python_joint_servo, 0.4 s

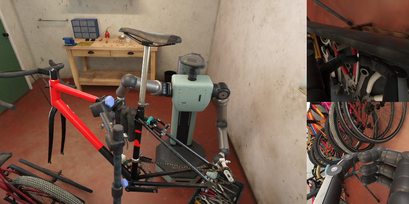R joints 130 32 99 132 71 -40 -64, 272 -680 790, 53 -57 -63, -73 8 -68, 0, tips 0 0 145, 23 11 108, 0 11 108, -23 11 108. L joints -6 13 -9 93 -37 -47 11, 494 138 415, 42 -32 -85, -66 52 -53, 0, tips 0 10 128, 23 -86 142, 0 -7 130, -23 -78 145. Torso joints 510. Camera 1336 -249 1744, -83 -3 -55, -4 100 1
right.servo_j([2.274, 0.554, 1.730, 2.312, 1.242, -0.691, -1.112])
right.gripper.move(0.000)
right.move_thumb(0.000, 0.000, 0.145)
right.move_index(0.023, 0.011, 0.108)
right.move_middle(0.000, 0.011, 0.108)
right.move_ring(-0.023, 0.011, 0.108)
left.servo_j([-0.099, 0.229, -0.162, 1.615, -0.641, -0.815, 0.196])
left.gripper.move(0.000)
left.move_thumb(0.000, 0.010, 0.128)
left.move_index(0.023, -0.086, 0.142)
left.move_middle(0.000, -0.007, 0.130)
left.move_ring(-0.023, -0.078, 0.145)
torso.move(0.510)

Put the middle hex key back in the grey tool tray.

right.move_index(0.023, 0.010, 0.108)
right.move_ring(-0.023, 0.010, 0.108)
left.servo_j([-0.097, 0.230, -0.167, 1.603, -0.630, -0.806, 0.187])
left.move_thumb(0.000, 0.005, 0.125)
left.move_middle(0.000, 0.002, 0.125)
